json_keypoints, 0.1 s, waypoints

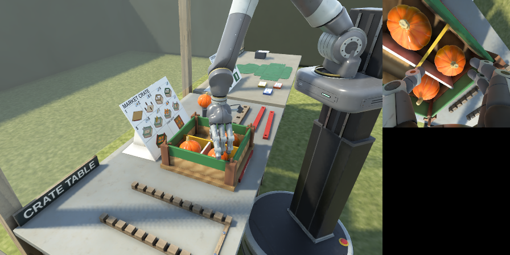R 497 -71 135, 3 6 -100, 13 99 6, 103, tips 0 -63 176, 30 63 178, 0 63 178, -30 125 157. Base. Camera 833 663 677, -25 -83 -51, -95 30 -2
{"arm": {"points": [492.9, -78.2, 255.1, 489.2, -132.2, 131.5, 505.0, -10.0, 139.3], "thumb": [0.0, -63.5, 176.3], "index": [30.3, 62.7, 178.0], "middle": [0.0, 63.2, 178.2], "ring": [-30.3, 124.7, 156.7]}, "base": [0.0, 0.0, 0.000]}

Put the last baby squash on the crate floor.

{"arm": {"points": [478.0, -125.5, 295.1, 466.6, -178.4, 171.5, 497.1, -59.1, 179.2], "thumb": [0.0, -63.9, 176.7], "index": [30.3, 62.5, 177.8], "middle": [0.0, 62.6, 178.2], "ring": [-30.3, 123.8, 156.9]}, "base": [0.1, 0.0, 0.000]}
